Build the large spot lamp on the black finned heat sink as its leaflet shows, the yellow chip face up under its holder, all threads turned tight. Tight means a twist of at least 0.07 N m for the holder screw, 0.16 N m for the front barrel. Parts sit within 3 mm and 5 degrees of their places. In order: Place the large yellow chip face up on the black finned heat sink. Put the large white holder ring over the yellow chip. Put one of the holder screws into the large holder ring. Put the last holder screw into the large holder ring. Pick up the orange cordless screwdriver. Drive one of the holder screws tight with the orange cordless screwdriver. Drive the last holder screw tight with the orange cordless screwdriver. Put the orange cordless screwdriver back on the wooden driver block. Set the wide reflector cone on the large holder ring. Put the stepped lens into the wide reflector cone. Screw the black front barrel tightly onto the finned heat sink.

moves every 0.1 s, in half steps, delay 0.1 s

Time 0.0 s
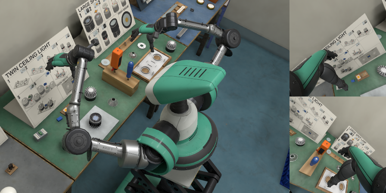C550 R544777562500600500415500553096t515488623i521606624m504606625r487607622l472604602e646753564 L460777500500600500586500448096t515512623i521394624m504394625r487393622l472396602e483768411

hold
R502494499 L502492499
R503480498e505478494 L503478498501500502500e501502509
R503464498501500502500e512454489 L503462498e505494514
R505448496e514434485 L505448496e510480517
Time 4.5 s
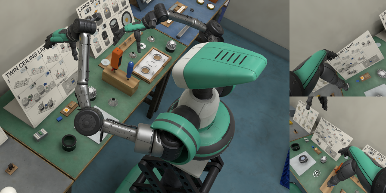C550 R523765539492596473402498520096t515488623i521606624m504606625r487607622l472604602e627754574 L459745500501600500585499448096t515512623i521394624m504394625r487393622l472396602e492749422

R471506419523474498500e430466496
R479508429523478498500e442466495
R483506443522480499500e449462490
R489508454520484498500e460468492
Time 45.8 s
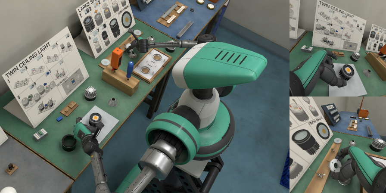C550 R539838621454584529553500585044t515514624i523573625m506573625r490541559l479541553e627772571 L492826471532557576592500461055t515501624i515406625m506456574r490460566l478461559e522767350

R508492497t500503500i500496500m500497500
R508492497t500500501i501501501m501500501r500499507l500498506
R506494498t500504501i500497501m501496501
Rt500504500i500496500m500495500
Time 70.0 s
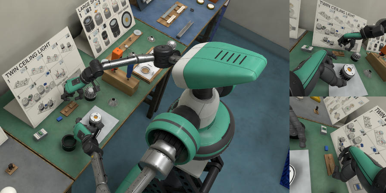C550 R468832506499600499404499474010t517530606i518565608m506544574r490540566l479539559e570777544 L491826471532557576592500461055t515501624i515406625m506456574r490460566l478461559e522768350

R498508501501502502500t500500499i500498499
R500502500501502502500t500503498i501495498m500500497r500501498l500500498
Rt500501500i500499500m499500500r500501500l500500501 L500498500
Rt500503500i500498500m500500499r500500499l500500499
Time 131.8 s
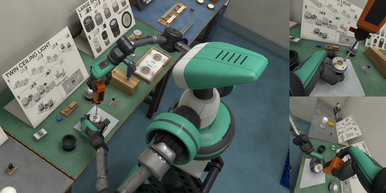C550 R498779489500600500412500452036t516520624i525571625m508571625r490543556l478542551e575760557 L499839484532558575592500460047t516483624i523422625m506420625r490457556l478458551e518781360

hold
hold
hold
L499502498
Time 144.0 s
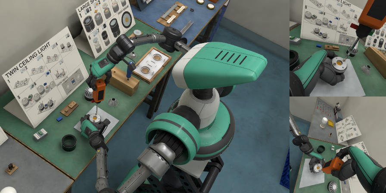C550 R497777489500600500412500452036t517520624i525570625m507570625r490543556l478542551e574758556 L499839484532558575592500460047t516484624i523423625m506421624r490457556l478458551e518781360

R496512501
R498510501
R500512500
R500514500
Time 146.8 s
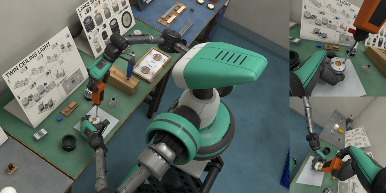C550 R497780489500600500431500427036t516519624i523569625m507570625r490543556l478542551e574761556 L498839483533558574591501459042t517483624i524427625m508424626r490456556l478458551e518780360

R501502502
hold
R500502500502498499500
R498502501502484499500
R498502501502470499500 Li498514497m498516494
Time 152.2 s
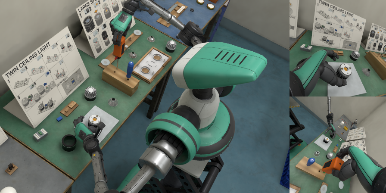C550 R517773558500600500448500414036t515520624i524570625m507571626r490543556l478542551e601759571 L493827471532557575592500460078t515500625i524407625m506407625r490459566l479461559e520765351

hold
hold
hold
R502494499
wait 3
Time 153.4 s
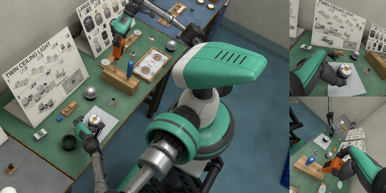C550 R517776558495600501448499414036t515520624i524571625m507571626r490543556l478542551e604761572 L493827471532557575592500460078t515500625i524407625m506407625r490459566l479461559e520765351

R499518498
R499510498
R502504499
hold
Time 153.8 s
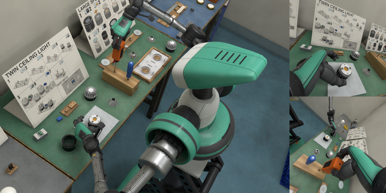C550 R517780558495600502448499414036t517520624i524571625m506571625r490543556l478542551e605762572 L493827471532557575592500460078t515500625i524407625m506407625r490459566l479461559e520765351

hold
R500504500
R500514500
R500528500
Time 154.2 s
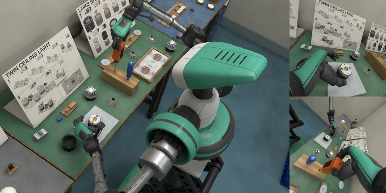C550 R517780558495600502448499414036t517520624i524571625m506571625r490543556l478542551e605762572 L493827471532557575592500460078t515500625i524407625m506407625r490459566l479461559e520765351

R502538499
R502544499e516512501
R502544499t503541484e513510501
R500534500e512510499
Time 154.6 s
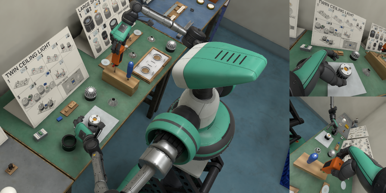C550 R517788558495600502448499414036t517520624i524571625m506571625r490543556l478542551e607765571 L493827471532557575592500460078t515500625i524407625m506407625r490459566l479461559e520765351

R499522498
R500508500
R502502499
hold
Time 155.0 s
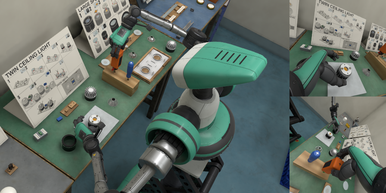C550 R517794558495600502448499414036t517520624i524571625m506571625r490543556l478542551e608767571 L493827471532557575592500460078t515500625i524407625m506407625r490459566l479461559e520765351

hold
R500500500t501532490i498484496m500484494
Rt500511498i499495499m500495498
Rt500499500i500501500m500501500
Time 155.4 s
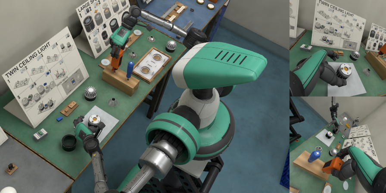C550 R517794558495600502448499414036t517520624i524571625m507571625r490543556l478542551e609767571 L493827471532557575592500460078t515500625i524407625m506407625r490459566l479461559e520765351

Rt500499500i500501500
Rt500499500i500502500m500502500
Rt500499500i500502500m500502500
Rt500495499i500506500m500505500r500499501l500499501
Rt499491499i500510500m500510500r500500503l500500503
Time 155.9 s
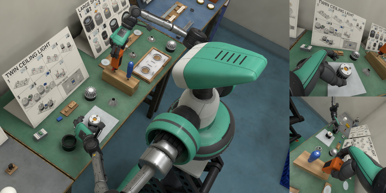C550 R517794558495600502448499414042t516517625i524574625m506574625r490543556l478542551e608767571 L493827471532557575592500460078t515500625i524407625m506407625r490459566l479461559e520765351

Rt499492500i500510500m500510500r500499504l501498505
Ri500506500m500506500l500499503
Rt499499501i500502500r500497504l501498505
Rt500501500r500498504
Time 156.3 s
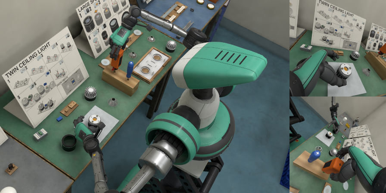C550 R517794558495600502448499414061t515508624i524584625m506584626r490542560l478540555e608767571 L493827471532557575592500460078t515500625i524407625m506407625r490459566l479461559e520765351

Rt500501500
Rr500500502l500500502
Rr500500502l500500501
hold
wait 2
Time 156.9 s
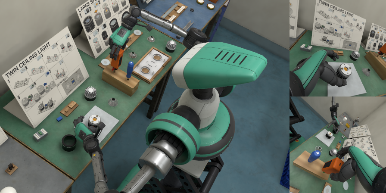C550 R517794558495600502448499414060t515509624i524584625m506584626r490540566l479539560e608767571 L493827471532557575592500460078t515500625i524407625m506407625r490459566l479461559e520765351

R500496500
R500478500
R500458500
R502446499
R502448499
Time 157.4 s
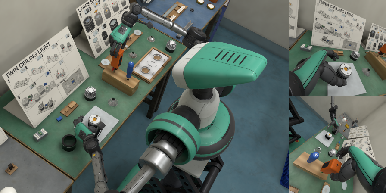C550 R517788558495600502448499414060t515509624i524584625m506584626r490540566l479539560e608765571 L493827471532557575592500460078t515500625i524407625m506407625r490459566l479461559e520765351

R500466500
hold
R500498500
hold
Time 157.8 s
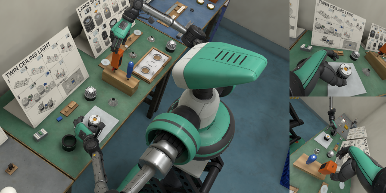C550 R517783558495600502448499414060t515509624i524584625m506584626r490540566l479539560e606763572 L493827471532557575592500460078t515500625i524407625m506407625r490459566l479461559e520765351

R502498499t500503500i500497500m500497500 L498498501t500499500i500504500m500503500
R501496492500504500500t500505500i500495500m500495500 L487490507506500495500t500493500i500509500m500508500
R503494483498512501500i500495500m500495500 L473482517513500491500t500490500i500513500m500512500
R503492466498526501500t500504500i500495500m500495500 L452468530524498485500t500490500i500513500m500512500
R503494449498538501500t500504500i500496500 L436456544534498478500t500491500i500512500m500512500
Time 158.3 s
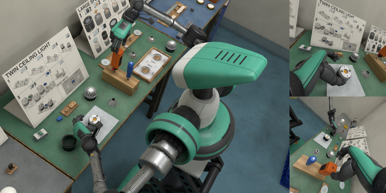C550 R517782557495600502445499416052t515513625i524580625m506580626r490540566l479539560e607763572 L491825473534553578592499460064t515494625i524416625m506414625r490459566l479461559e519766352

R504496430498550501500t500504500i500498500 L424452555539498472500t500491500i500512500m500512500
R505498422498556501500t500512498i499494499m500494498r500501498l500501498e536492506 L421454562541498471500t500491500i500512500m500512500
R504502420498558501500t500501500i500498500m500499500r500500501l501500500e529490506 L440468560542500470500t500490500i500505500m500511500
R504506423497558502500i500501500m500501500 L464482553542500470500t500489500i500505500m500505500
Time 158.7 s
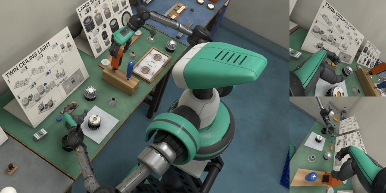C550 R518781544495600503421498438041t515519624i524575625m506575625r490540565l479539559e614763573 L477815484541525588591492460037t515483625i524432625m506430625r490459566l479461559e514775360

R505520432497560502500l500500501 L507498530541500471500t500497499i499503500m500502499
R503534446497560502500 L539502506537500473500t501485496i498510498m500508497r500500498l500499499
R504554460497560502500 L553506489528500480500t500496500i500501500m500501500r500501500l500500501e554556493
R503568473497560502500 L544504486519500486500t500492498i500503499m500502499l501500500e546538489
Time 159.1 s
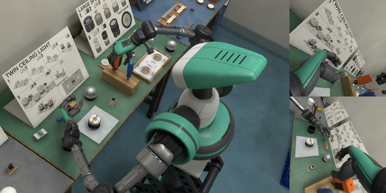C550 R518785531495600504403496476044t515518624i524576625m506576625r490540566l479539560e615763573 L476812491543491590588485456020t515472624i523438625m506437624r490459565l479461559e517789368

R502576479498560504500 L526502488t501484495i499507498m499507498r500500498l500500498e527518493
R500578483498560504500 Lt500501500i500499500m500500501r500500501l501500500e510504497
R500578483498560504500 L501500502503500500500t499507503i501495502m500496502l500500501
R500580483498560501500 Li501493502
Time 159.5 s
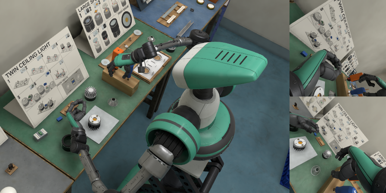C550 R518800526494600504402493518044t515518625i524576625m506576625r490540566l479539560e612769571 L482812489542481589588483455001t516459621i523444623m506443623r490460564l479461558e524794366

R500580483498560501500 L500500500500500500500
R500578483500558503500 Lt500501500
R501576484500550503500
R502570489500540503500
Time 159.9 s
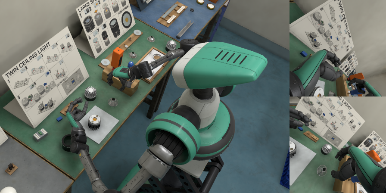C550 R518816522494600505418492556044t515518625i524576625m506576625r490540566l479539560e604781565 L482812489542480588588484455018t515470625i524437625m506437625r490460566l479461560e524794366

R501554494500526500500
R500538497500514500500
hold
R500506500
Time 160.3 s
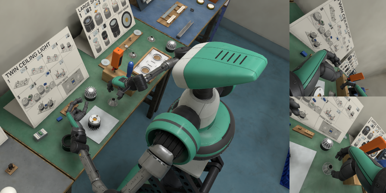C550 R519828520494600506431492572044t515518625i524576625m506576625r490540566l479539560e600788559 L482812489542480588588484455018t515470624i524437625m506437625r490460566l479461560e524794366

hold
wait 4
R500508500e497496502
R498518501
R498532504
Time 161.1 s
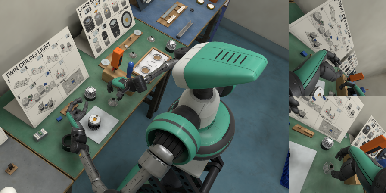C550 R518829520494600506431491572044t515518625i524576625m506576625r490540566l479539560e600788559 L482812489542480588588484455018t515470624i524437625m506437625r490460566l479461560e524794366

R496538505
R498538504
R501532502
R500522500
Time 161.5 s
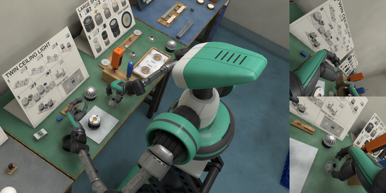C550 R518836521494600506431491572044t515518625i524576625m506576625r490540566l479539560e601790559 L482812489542480588588484455018t515470624i524437625m506437625r490460566l479461560e524794366

R500514500
hold
hold
hold
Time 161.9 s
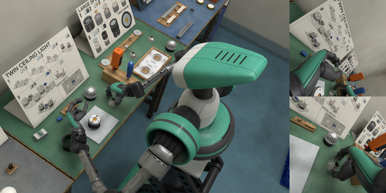C550 R518840521494600506431491572044t515518625i524576625m506576625r490540566l479539560e602791558 L482812489542480588588484455018t515470624i524437625m506437625r490460566l479461560e524794366

R500500500t500506500i500495500m500495500
hold
Rt500506500i500495500m500495500
Rt500505500i500495500m500495500
Rt500504500i500495500m500495500
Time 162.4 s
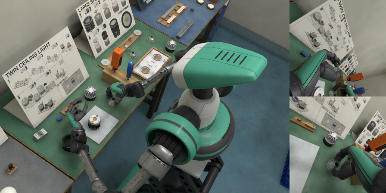C550 R518840521494600506431491572033t515523625i524572625m506571625r490540566l479539560e602791558 L482812489542480588588484455018t515470624i524437625m506437625r490460566l479461560e524794366

Rt499504500i500495500m500495500
Rt499505500i500495500m500495500
Rt499500500i500495500m500501500
Ri500495500m500501500
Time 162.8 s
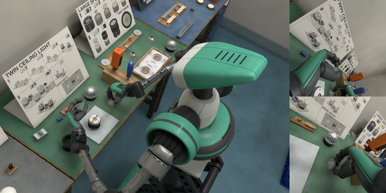C550 R518839521494600506431491572025t515527625i524566625m506567626r490540566l479539560e602791558 L482812489542480588588484455018t515470624i524437625m506437625r490460566l479461560e524794366

Rt501505499i500499500m500497499r500500499
Rt501508498i500500499r500500497l500500498
Ri500500499m500496499
Rt501506499i499498499r500500497l501500497
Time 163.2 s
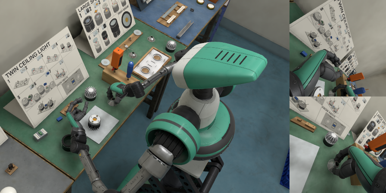C550 R518839521494600506431491572023t515527625i524564626m506566625r490540565l479539559e602791558 L482812489542480588588484455018t515470624i524437625m506437625r490460566l479461560e524794366

hold
Rr500501498l500501498
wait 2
R500500500
R500498500
R500496500
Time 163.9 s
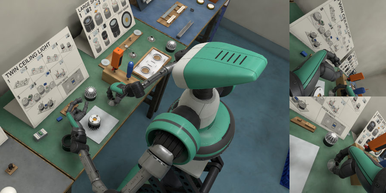C550 R518839521494600506431491572022t515528624i523564625m506566626r491541562l478540555e602791558 L482812489542480588588484455018t515470624i524437625m506437625r490460566l479461560e524794366

R500496500
R500494500
R500492500
R500488500t500503499i500498500r499501499
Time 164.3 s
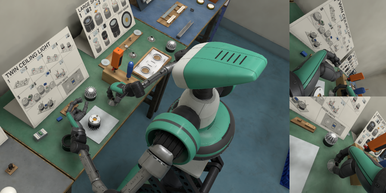C550 R518839521494600506431491572019t515530624i523564625m506565625r491541562l478540555e602791558 L482812489542480588588484455018t515470624i524437625m506437625r490460566l479461560e524794366

R500486500
R500482500
R501478502t500502500m500499500
R501484502m500499500
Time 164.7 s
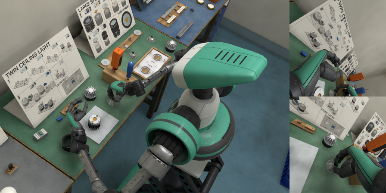C550 R518836521494600506431491572015t515532623i523562625m506563625r490542561l478540555e601790558 L482812489542480588588484455018t515470624i524437625m506437625r490460566l479461560e524794366

Rt500499501m500499501r500499505l501499504
Rt500502501i501496501m500496501
Rt500503500
Rt500505500i500495500m500495500
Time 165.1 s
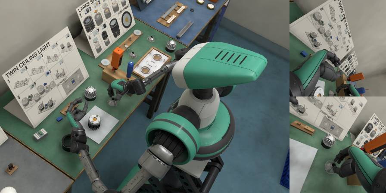C550 R518834521494600506431491572014t515533624i524561625m506562625r490541565l479539559e601790559 L482812489542480588588484455018t515470624i524437625m506437625r490460566l479461560e524794366

Rt500505500i500493500m500494500
Ri500493499m500494499
Rt500504500i500494499m500494499
R500498500t499499500i500501500m500502500
